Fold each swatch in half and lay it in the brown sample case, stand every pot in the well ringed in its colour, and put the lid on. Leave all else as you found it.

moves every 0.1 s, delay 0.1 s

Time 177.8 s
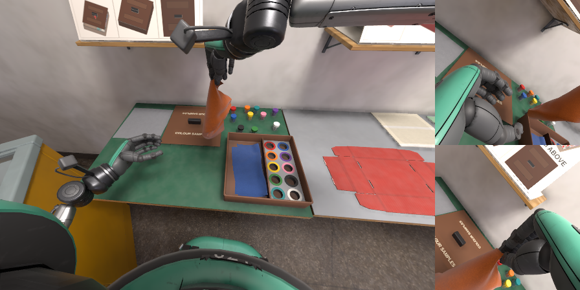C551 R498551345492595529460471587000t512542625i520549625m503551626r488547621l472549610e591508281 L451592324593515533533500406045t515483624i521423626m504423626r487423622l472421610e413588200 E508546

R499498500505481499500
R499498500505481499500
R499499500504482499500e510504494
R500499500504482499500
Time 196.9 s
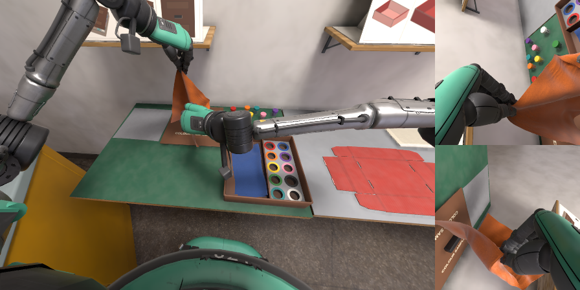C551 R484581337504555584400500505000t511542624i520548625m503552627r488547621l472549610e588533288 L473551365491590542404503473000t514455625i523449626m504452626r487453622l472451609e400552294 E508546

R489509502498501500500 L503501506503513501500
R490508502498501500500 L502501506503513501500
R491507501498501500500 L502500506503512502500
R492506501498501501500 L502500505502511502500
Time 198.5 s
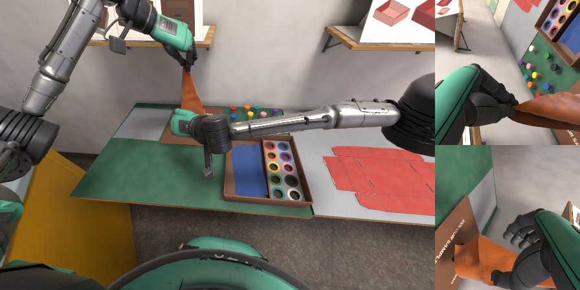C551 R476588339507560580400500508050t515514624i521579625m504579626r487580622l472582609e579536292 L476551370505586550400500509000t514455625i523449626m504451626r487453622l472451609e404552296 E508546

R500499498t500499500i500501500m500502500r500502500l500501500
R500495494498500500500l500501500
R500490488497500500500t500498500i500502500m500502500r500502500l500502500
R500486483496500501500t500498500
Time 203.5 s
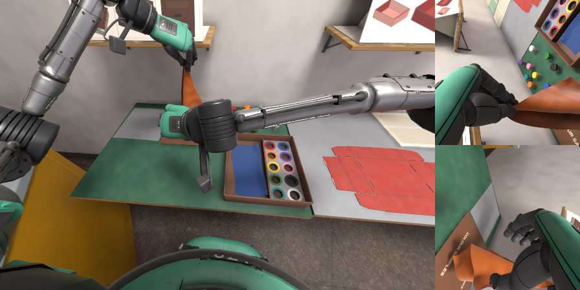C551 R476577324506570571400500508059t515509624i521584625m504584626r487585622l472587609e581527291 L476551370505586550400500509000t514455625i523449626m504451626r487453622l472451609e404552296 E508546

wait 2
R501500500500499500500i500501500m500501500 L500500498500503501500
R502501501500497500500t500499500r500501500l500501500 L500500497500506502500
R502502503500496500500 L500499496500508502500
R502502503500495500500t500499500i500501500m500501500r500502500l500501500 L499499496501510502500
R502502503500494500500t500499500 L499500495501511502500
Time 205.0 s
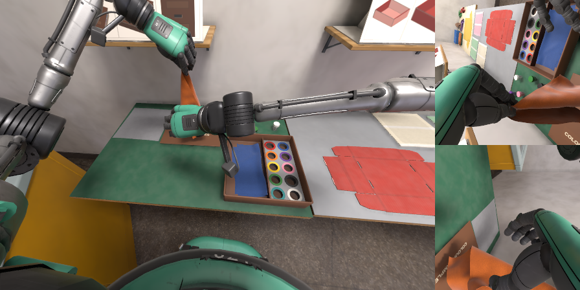C551 R478580328489570571401500485065t515506624i521587625m504587625r487587622l472590609e588526288 L475551364518586547415490551000t514455625i523449626m504451627r487453622l472451609e408550299 E508546

R503504504500493500500t500499500m500502500l500501500 L499500494500515504500
R503503505500493500500m500501500 L499499494500514504500
R503503504500493500500i500501500m500501500 L499500495501513503500
R502502504500494500500 L499500495501511502500
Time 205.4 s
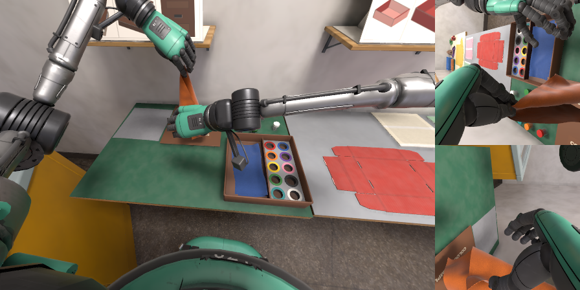C551 R479582330482570570403500475067t515506624i521588625m504588625r487589622l472590609e590524286 L475551362524587544428486568000t514456625i523449626m504451627r487453622l472451609e410548301 E508546

R502502503500494500500t500499500i500502500m500501500r501501500e498484498 L499500495501510502500
R501502502500495500500 L499499495500509502500
R502501502500496500500r500501500 L500499497500508502500
R501501501 L500499498
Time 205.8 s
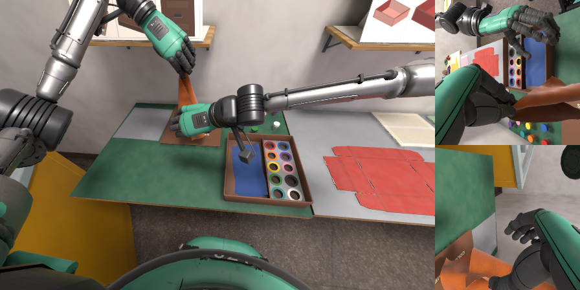C551 R480582331476569568405500467069t515505624i521589625m504589625r488589622l472590609e589518286 L474551360528587541440483578000t513456625i523449626m504451627r487453622l472451609e412547302 E508546

hold
hold
hold
hold
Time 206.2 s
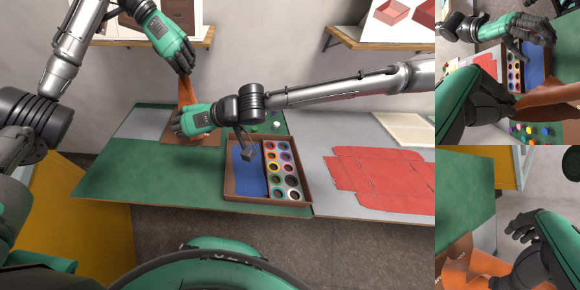C551 R480583331475570567406500466069t515505624i521590625m504589625r487590622l472590609e588516286 L474551359528587540443482580000t513456625i523449626m504451627r487453622l472451609e412547302 E508546

hold
hold
L501500500500501500500
hold
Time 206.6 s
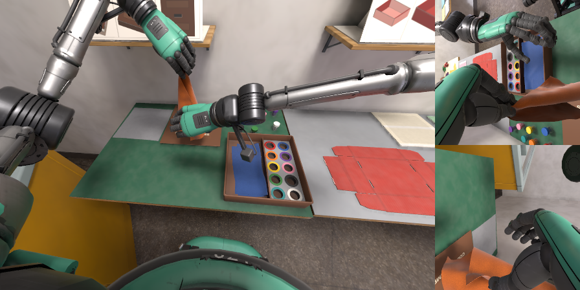C551 R480583331475570567406500466069t515505624i521590625m504589625r487590622l472590609e588516286 L474551359528587540443482580000t513456625i523449626m504451627r487453622l472451609e412547302 E508546

hold
hold
hold
hold
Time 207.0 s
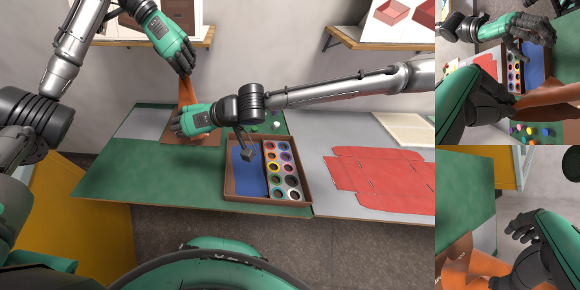C551 R480583331475570567406500466069t515505624i521590625m504589625r487590622l472590609e588516286 L475551359529587539443482580000t513456625i523449626m504451627r487453622l472451609e413547303 E508546

hold
hold
hold
hold
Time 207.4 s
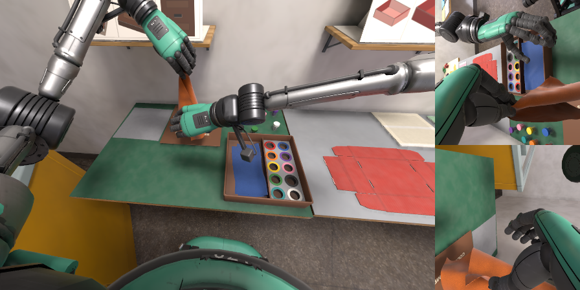C551 R480583331475570567406500466069t515505624i521590625m504589625r487590622l472590609e588516286 L475551359529587540443482580000t513456625i523449626m504451627r487453622l472451609e413547303 E508546

hold
hold
R502501501501497499500t500501500i500498500r500499500l500501500
R504503502502494498500t501506500i499496500m500498500r500497500l500499500
R506505504502492498500t500501500i500499500m500499500
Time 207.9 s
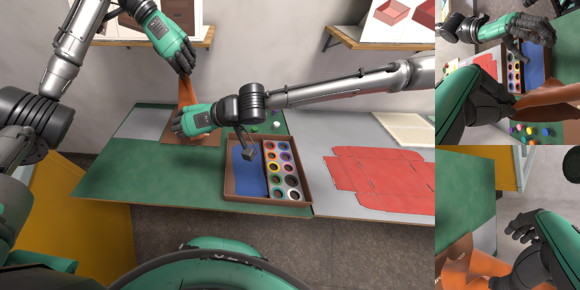C551 R481583332473569567408501462067t515506625i521588625m504589625r487589622l472590609e587512285 L474551359529587539443482580000t513456625i523449626m504451627r487453622l472451609e413547303 E508546

R507505506502491498500t500506500i500496500m500497500r500497500l500497500e459444492
R509505509503491497500t500501500i500498500e454448490
R510506508503489496500t500503500m500499500r500497500l500497500e463467493
R511507508502488496500t500509499i500495500m500497499e476485497
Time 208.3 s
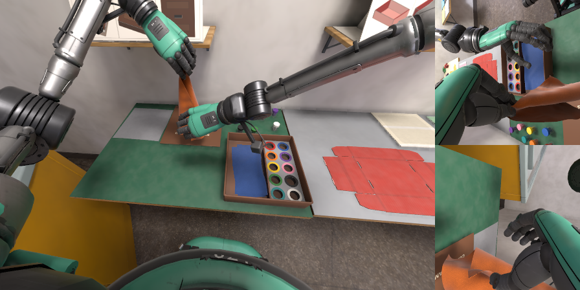C551 R484586335467568566414506450060t515510625i521585625m504586625r487585622l473586609e572494282 L475551359529587539443482580000t513456625i523449626m504451627r487453622l472451609e413547303 E508546

R512507508502487496500t500502500i500497500m500495500r500497500l500498500e485494500
R512508508503487496500t500503500i500497500m500498500e491501503
R511507508503487497500t500499500i500498500m500499500r500498500l500498500e496505504 L500499500
R510507507503488497500t500502500i500499500r500498500l500498500e500508505
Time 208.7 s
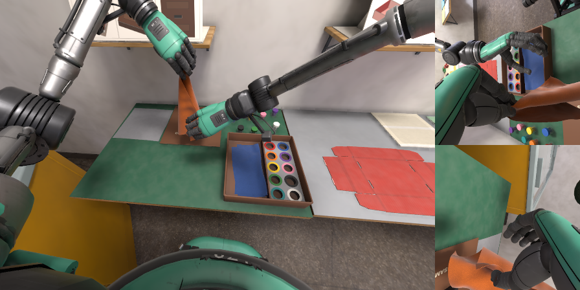C551 R488588338459567562423512437053t515514624i521581625m504583625r487583622l473584609e567493282 L475551359529587540443482580000t513456625i523449626m504451627r487453622l472451609e413547303 E508546

R510507507503489496500t500507499i500496500m500498500r500496500l500497500e503510506
R510506508503490496500t500501500i500498500m500496500e504510506
R509505507502490497500t500503500i500497500m500498500r500497500l500497500e502509505
R507505505501491498500t500498500m500499500e501509505
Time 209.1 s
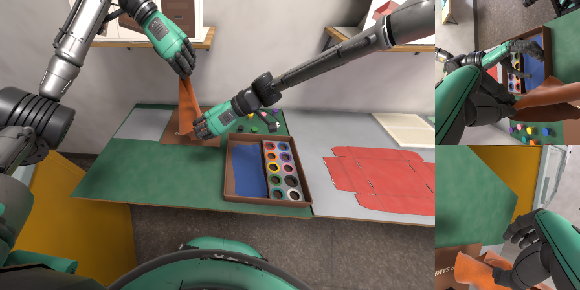C551 R492591341453567557435518426046t515518624i521578625m504580625r487579622l473581609e568496285 L474551359529587540443482580000t513456625i523449626m504451627r487453622l472451609e413547303 E508546

R505503504501493498500t500501500e501506503
R503502503t501508499i500496500m500497500
Rt500500501i500499500m501500500
R500499500501500500500t500497500m500497500
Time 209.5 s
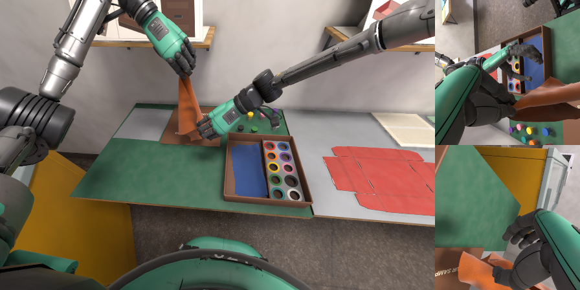C551 R494593342450567554442520421040t516522624i521575625m504579625r487578622l473579609e569499286 L474551359529587539443482580000t513456625i523449626m504451627r487453622l472451609e413547303 E508546

R500499499i500502500
hold
hold
hold
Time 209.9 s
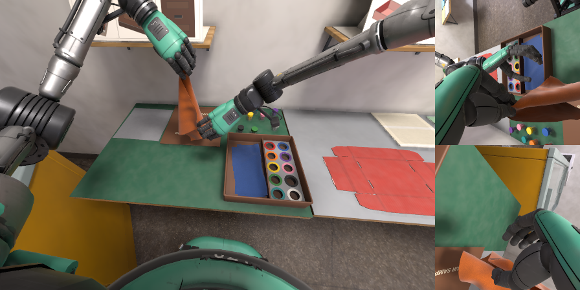C551 R494593342450567555442520421045t515516624i521577625m504577625r487578622l473579609e569499286 L474551359529587540443482580000t513456625i523449626m504451627r487453622l472451609e413547303 E508546

hold
R496501500t500501500r500497500l500498500
R493502501t500505500i500497500m500499500r500495500l500496500
R489504502t500502500i500498500m500498500r500498500l500498500e497508505
R488505502t500502500i500499500m500499500r500496500l500496500e498511506
R487505503t500507500i500496500m500498500e499512506
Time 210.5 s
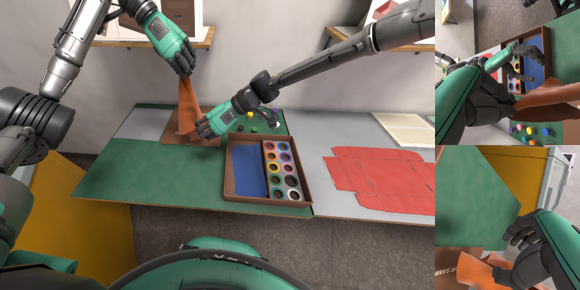C551 R491594342450567555442520421041t515519624i521575625m504576625r487574622l473576609e568501287 L474551359529587540443482580000t513456625i523449626m504451627r487453622l472451609e413547303 E508546

R487505504t500504500i500495500m500496500r500496500l500496500e497513507
R487504506t500504500i500495500m500496500e496513507
R488505506t500499500i500499500m500499500e496514507
R489505508t500505500i500498500m501500500e495513506
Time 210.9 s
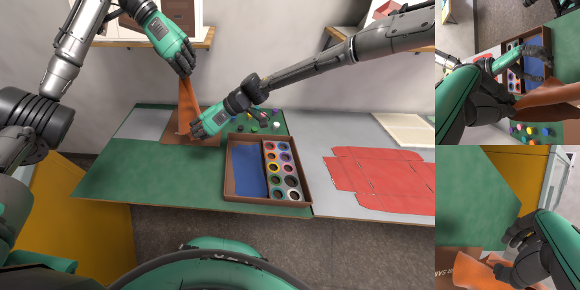C551 R486596344450567555442520421032t515524624i521570625m504572625r487571622l473573609e567506290 L474551359529587540443482580000t513456625i523449626m504451627r487453622l472451609e413547303 E508546

R490504509t500501500i500499500m500498500e495512505
R492504508t500504500i500497500m500498500e494511505
R494502507t500498500i501500500m500498500e497510504
R497501504i500501500e498505502
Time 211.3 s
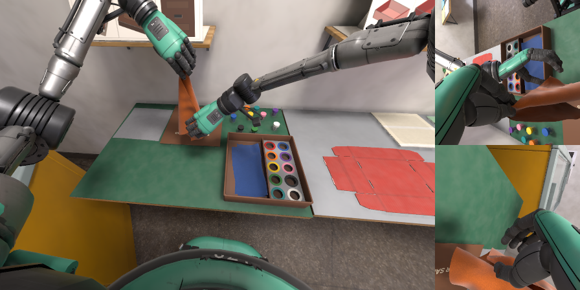C551 R482598347450567555442520421028t515526624i521569625m504570625r487570622l473572609e564511292 L474551359529587539443482580000t513456625i523449626m504451627r487453622l472451609e413547303 E508546

Ri500501500e499502501
hold
Rt500502500i500497500m500498500r500496500l500497500
Rt500504500i500495500m500496500r500494500l500495500
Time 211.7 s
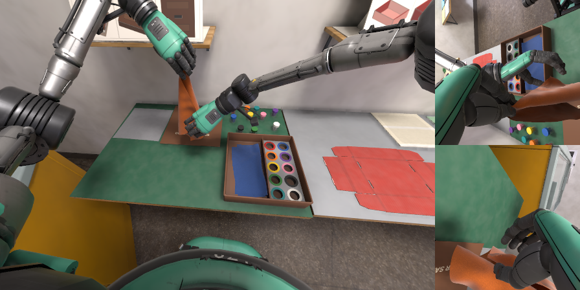C551 R481598349450567555442521421030t515524624i521569625m504570625r487570622l473572609e564512292 L474551359529587540443482580000t513456625i523449626m504451627r487453622l472451609e413547303 E508546

Ri500495500m500496500r500494500l500495500
Rt500504500i500495500m500496500r500494500l500495500
Rt500503500i500495500m500496500r500494500l500495500
Rt500503500i500495500m500496500r500494500l500495500
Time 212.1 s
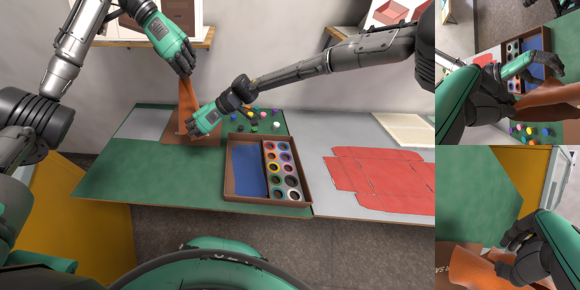C551 R481598349450567555442521421021t515528624i521564625m504565625r487563622l473567609e564512292 L474551359529587539443482580000t513456625i523449626m504451627r487453622l472451609e413547303 E508546

Rt500503500i500495500m500496500r500494500l500495500
Rt500504500i500495500m500496500r500494500l500495500
Rt500504500i500495500m500496500r500494499l500495500
Rt500504500i500494500m500496500r500495499l500495500
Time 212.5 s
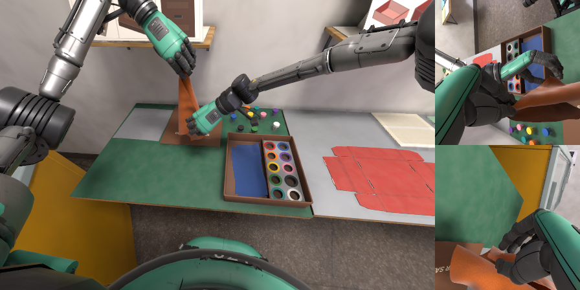C551 R481598349450567555442521421012t515532624i521557626m504560625r487556622l473560609e564512292 L474551359529587540443482580000t513456625i523449626m504451627r487453622l472451609e413547303 E508546

Rt500504500i500494500m500496500l500495500
Rt499504500m500495500l500496500
Rt499504500m500495500
Rt500504500i500496499m500495500r500497500l500495500
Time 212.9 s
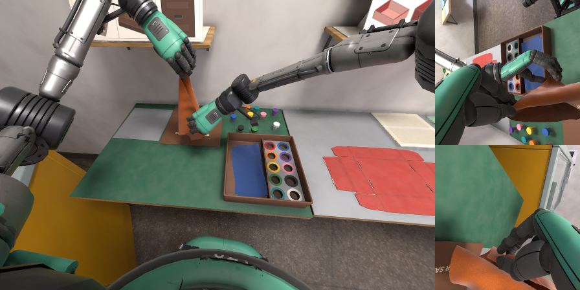C551 R481598349450567555442521421001t515537624i521551626m504555625r487551621l472554609e564512292 L474551359529587540443482580000t513456625i523449626m504451627r487453622l472451609e413547303 E508546

Rt500505500i500495499m500495500r500496500
Rt500506500m500495500
Rt500506499m500498499
Rt502515495i499492497m500495497
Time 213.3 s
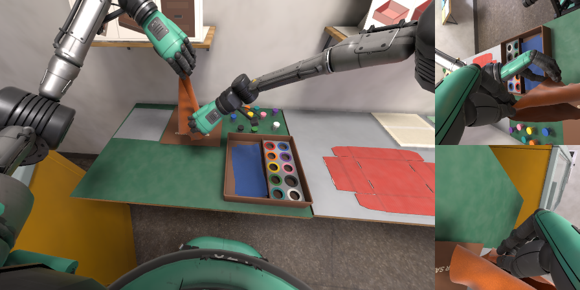C551 R481598349450567555442521421000t514536626i522549625m504551626r487547621l472549609e564512292 L474551359529587540443482580000t513456625i523449626m504451627r487453622l472451609e413547303 E508546

Rt503523492i498489496m500493497
Rt503525491i498488495m500492497
hold
hold
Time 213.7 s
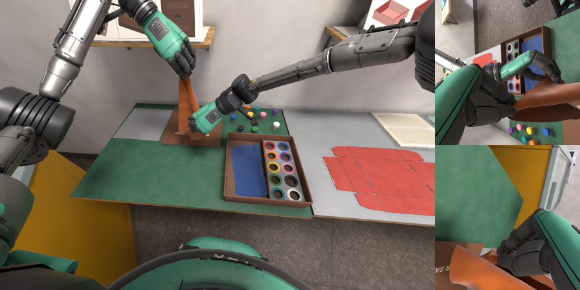C551 R481598349450567555442521421000t514539625i522549625m503550626r487547621l472549609e564512292 L474551359529587540443482580000t513456625i523449626m504451627r487453622l472451609e413547303 E508546

Rt503522491
hold
hold
hold
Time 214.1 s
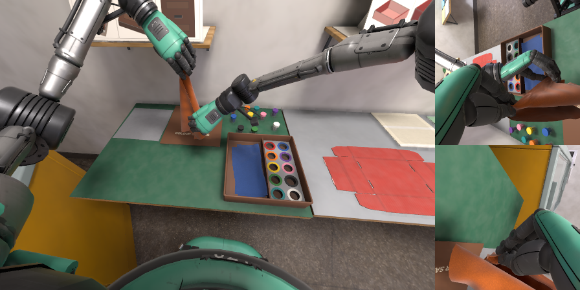C551 R481598349450567555442521421000t514540625i523548625m503550626r487547621l472549609e564512292 L474551359529587540443482580000t513456625i523449626m504451627r487453622l472451609e413547303 E508546

hold
hold
hold
hold
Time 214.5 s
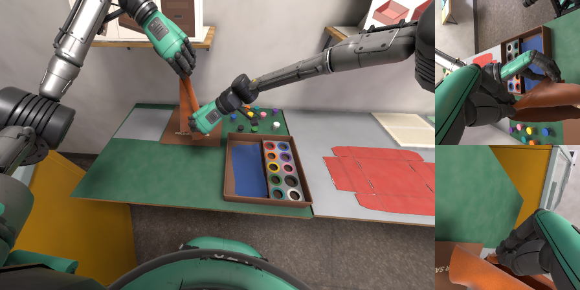C551 R481598349450567555442521421000t514540625i523548625m503550626r487547621l472549609e564512292 L474551359529587540443482580000t513456625i523449626m504451627r487453622l472451609e413547303 E508546

hold
hold
hold
hold
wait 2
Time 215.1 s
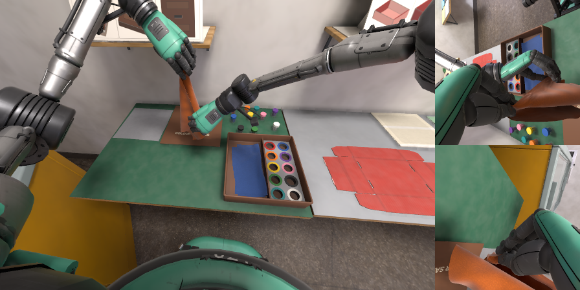C551 R481598349450567555442521421000t514540625i523548625m503550626r487547621l472549609e564512292 L474551359529587540443482580000t513456625i523449626m504451627r487453622l472451609e413547303 E508546

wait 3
R501500499500503502500 L501500501500498500500
R502500499500505505500e517509500 L502501503499497500500
R502501499500507506500 L503503504498497501500
R503501499500507506500 L504503504498497501500
R503500498500508506500 L504503505498496501500
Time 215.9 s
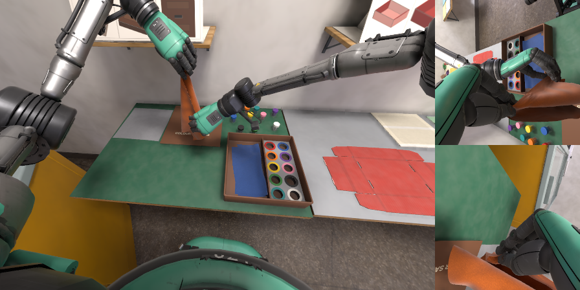C551 R482598349450564558436517425000t514541625i523548625m503550626r487547621l472549609e569514292 L475552360527588539441483579000t513456625i523449626m504451627r487453622l472451609e413547303 E508546

R503500497501509506500 L503502505497496500500
R502500496501509507500 L504502505497495500500
R503499495500509507500 L505502505497495500500
R503499495499510507500 L505503505498495501500
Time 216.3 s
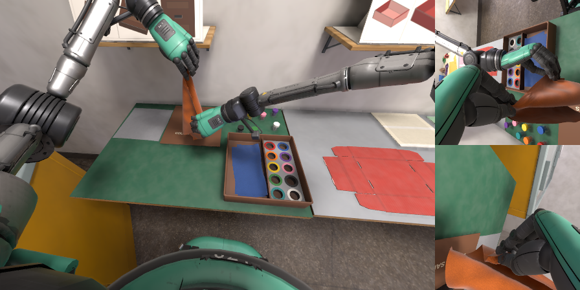C551 R482598348452560564426512433000t514541625i523549625m503549626r487547621l472549609e577518291 L477553362524590537436486576000t513456625i523449626m504451627r487453622l472451609e416547304 E508546

R503498494499511506500 L506503505497495501500
R503497492499511506500 L506503505497495500500
R503496491499511506500 L506503505497494500500
R503495490499512506500 L507503504497494501500
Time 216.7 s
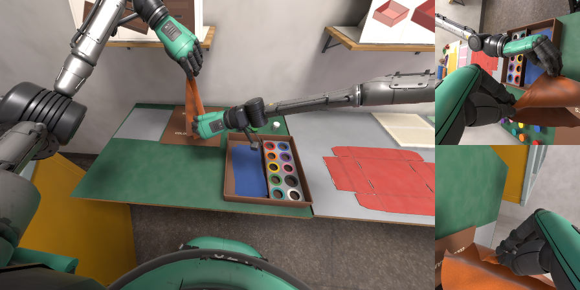C551 R484598345457557570417504445000t514541625i523549625m503549626r487547621l472549609e585524289 L479555365521591535431488571000t514456625i523449626m504451627r487453622l472451609e418546305 E508546

R503494488498512506500 L508502503497494501500
R503492486498512505500 L508502502496494500500
R503491485497513505500 L508502501496493500500
R503489484497513505500 L508502500496493501500
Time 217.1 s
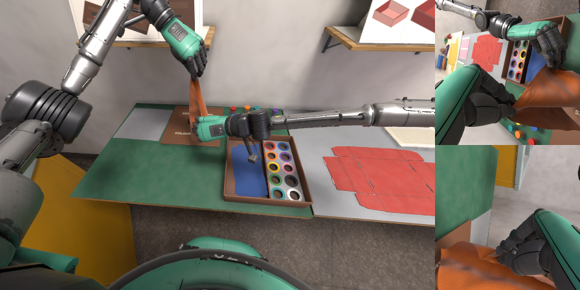C551 R485595341465555575408496460000t514541625i523549625m503549626r487547621l472549609e594533285 L482556366517593532425491566000t514456625i523449626m504451627r487453622l472451609e420546306 E508546

R504488484496513504500 L508502500496493501500
R505487483495512504500 L509501500496493500500
R504486483495512503500 L510501499496493500500
R505485483494512503500 L511501499496493501500e503497502
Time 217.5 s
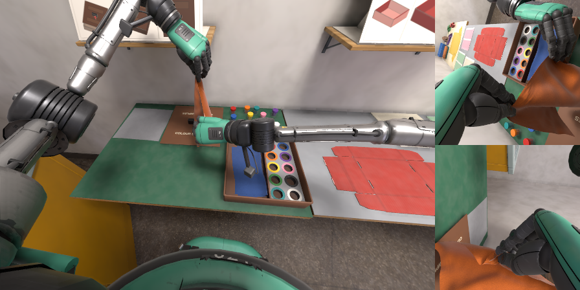C551 R487591334476558578403489478000t514541625i523549625m503549626r487547621l472549609e599540281 L485557366513595528419494558000t514456625i523449626m504451627r487453622l472451609e422546307 E508546

R505483484493512502500 L512501499496493501500
R506482485493511502500 L512501500496492500500
R505481485492510502500 L513501499496492500500
R507482485491510501500 L513501499496493501500
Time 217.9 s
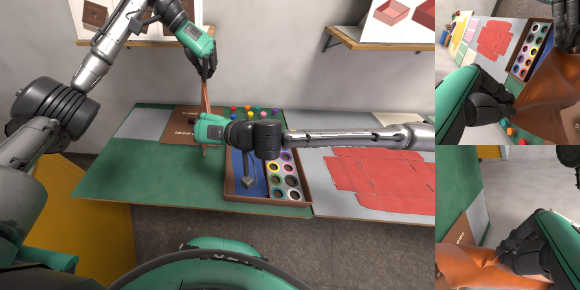C551 R490584328486564575401484496000t514541625i523549625m503549626r487547621l472549609e602539279 L490557366510597524413496550000t514455625i523449626m504451627r487453622l472451609e424545307 E508546

R508481486491509501500 L513500499496493501500
R509481488491508501500 L514500499496493501500
R509480489490507500500 L515501499495492500500
R509481489490507500500 L516501499495492500500
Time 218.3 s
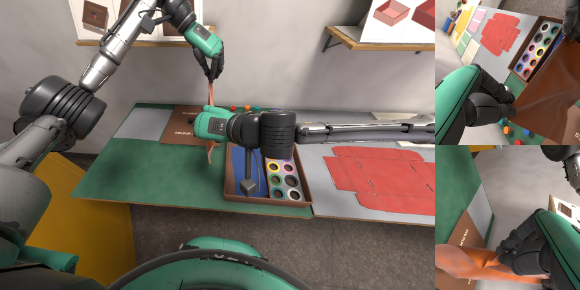C551 R494576321495574567402483512000t514542625i523548625m503549626r487547621l472549609e604532277 L496558365506598518408498540000t514455625i523449626m504451627r487453622l472451609e428545309 E508546

R510481490490506500500 L515501500496492501500
R512482492489505500500 L515500500496493501500
R512482493489503499500 L516500499496493500500
R513484494489502499500 L517500499497494500500
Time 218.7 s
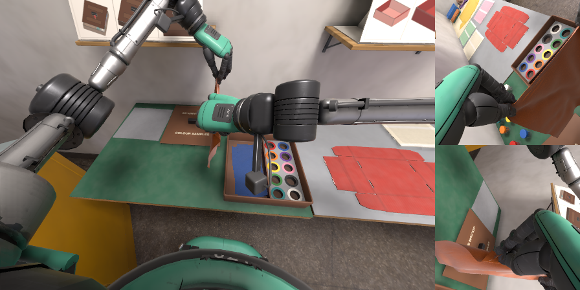C551 R498569318500582557403485521000t514542625i523548625m503550626r487548622l472549609e605527275 L501558364503599513405499531000t514455625i523449626m504451627r487453622l472451609e432545309 E508546

R513485494489502499500 L517501499497495500500
R514486494489502500500 L517501498498495501500
R515488493490501500500 L517501497498496501500
R516492493490499500500 L518500496499497500500
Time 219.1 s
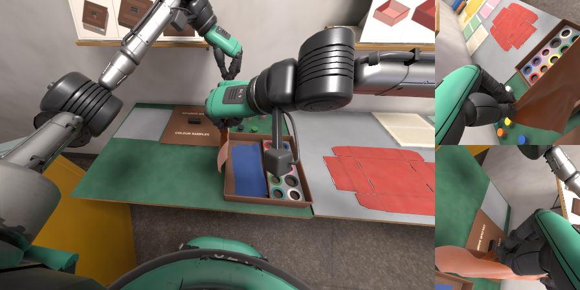C551 R503564315502590543404490526000t514542624i523548625m503550627r487549622l472549609e608522271 L508559364502600508403500523000t514455625i523449626m504451627r487453622l472451609e436545310 E508546

R517495493490498500500e510498487 L519500495498497500500
R519498494490498499500e510499487 L519501495498497500500
R519499494491498499500e510501487 L519501495499497500500
R519500493491498499500 L518501494499497500500
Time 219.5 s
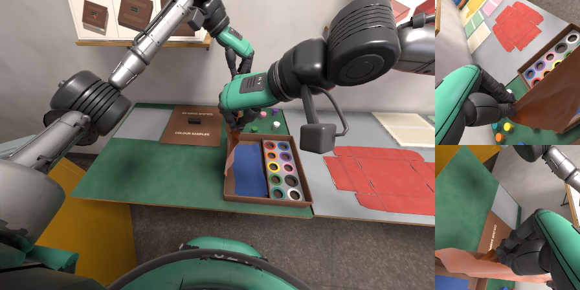C551 R510561313502595530403494525000t513542624i523548625m503550627r487549622l472549609e612521266 L516559361501600506402500519000t514455625i523449626m504451627r487453622l472451609e440544310 E508546

R519501492491497500500 L518501493499498500500
R519501492492497500500 L518502492499498500500
R519501493492496500500 L518501493499498500500
R518501493493496499500 L518501493498498500500
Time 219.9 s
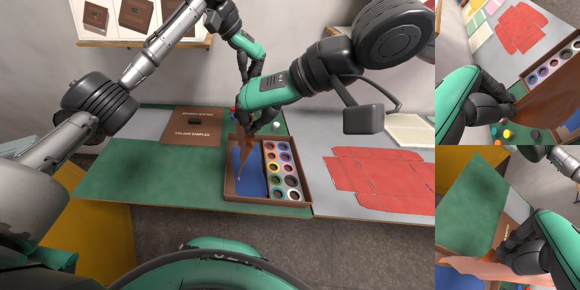C551 R518562310501598519402497522000t513542624i523547625m503550627r487549622l472549609e616524261 L523560359501600504401500515000t514455625i523449626m504451627r487453622l472451609e444545311 E508546

R517501494493496499500m502493496 L517500493498498500500
R516500494494496500500 L516500493499498500500
R516500494494496500500 L516500494499498500500
R515500493495496500500 L515500494499498500500
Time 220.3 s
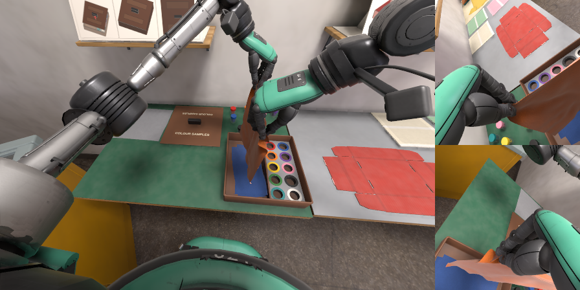C551 R525562307500600509401499516000t513542624i523547625m504551627r487548622l473549609e619526257 L530560355500600502401500512000t514455625i523449626m504451627r487453622l472451609e448545310 E508546

R514500494495496500500 L514500494499498500500
R513500495495496500500 L513500494
R512500495496497500500 L512500495499499500500e506496500
R507500497498498500500 L507500497
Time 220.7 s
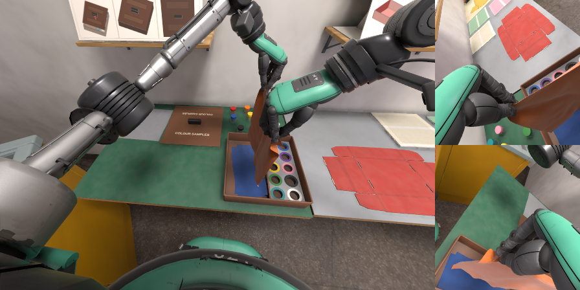C551 R532562304500600501400499510000t513542624i523547625m504551627r487548622l473549609e621528253 L537560353500600501400500510000t514455625i523449626m504451627r487453622l472451609e452544310 E508546

L502499499500499500500
hold
hold
R500500499
